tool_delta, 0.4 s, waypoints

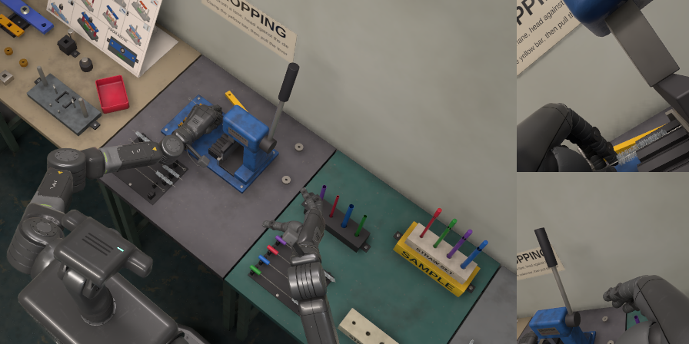R 130 1412 636, -53 55 65, 75 -5 66, 96, tips 15 -12 123, 21 106 124, 4 106 125, -13 107 122, -28 104 102. L -39 1761 1084, 41 77 49, -42 63 -65, 0, tips 15 -40 124, 24 -52 126, 6 -54 125, -10 -41 62, -21 -39 57. Base. Camera 1799, 4 89 46, 100 -5 0

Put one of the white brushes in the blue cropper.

R500500500500500500500 L517501499t500497499i499502499m500501499r500500500l500500500
